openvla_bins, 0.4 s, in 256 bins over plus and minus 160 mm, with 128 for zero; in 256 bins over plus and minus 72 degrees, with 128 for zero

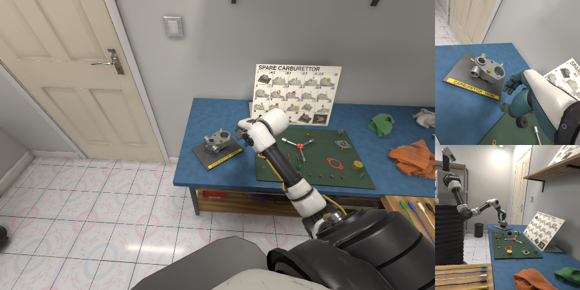R 106 -18 749, -2 61 79, -40 -73 55, 24, tips 15 27 124, 24 67 125, 6 67 125, -10 40 66, -21 39 59. Base. Head -26 49. Camera 694, 0 -65 -76

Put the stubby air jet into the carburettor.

153 134 123 128 107 103 66 128 128 128 128 128 128 128 128 128 128 128 128 128 128 128 128 128 128 128 128
